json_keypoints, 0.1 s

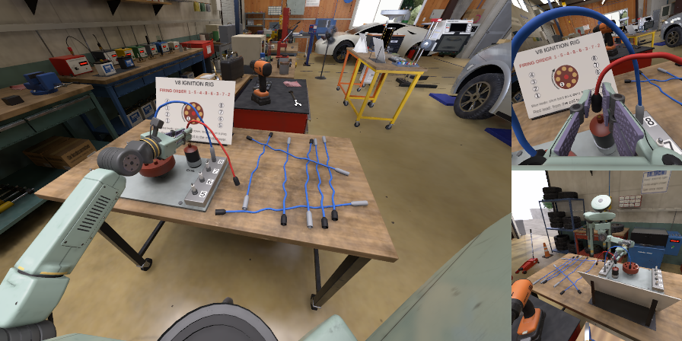R 854 -83 1034, 68 -71 -20, -74 -64 -22, 18. Base. Head -29 41. Camera 230 -40 1352, 66 -36 -66, -48 -88 0
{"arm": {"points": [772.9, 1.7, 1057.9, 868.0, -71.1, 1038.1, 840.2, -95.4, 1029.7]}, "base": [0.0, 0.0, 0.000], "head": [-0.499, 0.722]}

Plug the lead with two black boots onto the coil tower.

{"arm": {"points": [772.9, 1.8, 1057.9, 861.5, -76.8, 1036.2, 846.7, -89.7, 1031.7]}, "head": [-0.498, 0.722]}
